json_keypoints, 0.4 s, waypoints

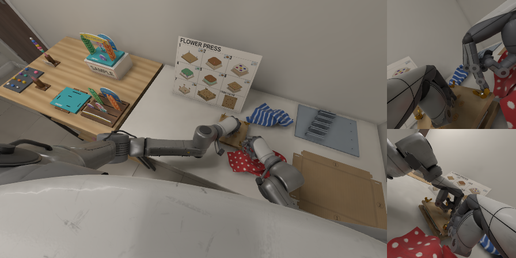R 435 -166 51, 38 31 -87, 76 43 49, 0, tips 23 48 87, 19 53 134, 7 47 80, -11 43 72. L 513 -126 43, 31 -39 -87, -66 57 -49, 0, tips 23 -48 87, 18 -54 135, 7 -47 80, -11 -43 72. Base. Camera 114 12 736, 47 9 -88, 19 -98 0
{"right": {"points": [389.5, -203.2, 155.8, 427.8, -169.9, 46.6, 443.0, -161.4, 56.3], "thumb": [22.5, 47.8, 86.5], "index": [18.7, 52.7, 134.2], "middle": [7.1, 47.0, 80.3], "ring": [-11.0, 43.3, 71.6]}, "left": {"points": [475.4, -79.4, 146.9, 505.9, -120.0, 37.7, 519.1, -131.4, 47.5], "thumb": [22.5, -47.8, 86.7], "index": [18.1, -54.2, 135.2], "middle": [6.8, -47.0, 80.4], "ring": [-10.9, -43.2, 71.7]}, "base": [0.0, 0.0, 0.000]}

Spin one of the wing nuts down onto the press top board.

{"right": {"points": [388.9, -202.9, 152.8, 426.4, -169.5, 43.4, 441.7, -160.9, 53.1], "thumb": [22.3, 48.3, 87.2], "index": [20.5, 40.8, 129.7], "ring": [-11.1, 43.3, 71.5]}, "left": {"points": [477.7, -79.1, 139.3, 507.8, -119.8, 30.1, 521.2, -131.0, 39.8], "thumb": [22.6, -48.3, 86.9], "index": [17.1, -60.4, 136.3], "middle": [6.8, -47.2, 80.4], "ring": [-10.8, -43.2, 71.6]}, "base": [-0.2, -0.3, 0.000]}
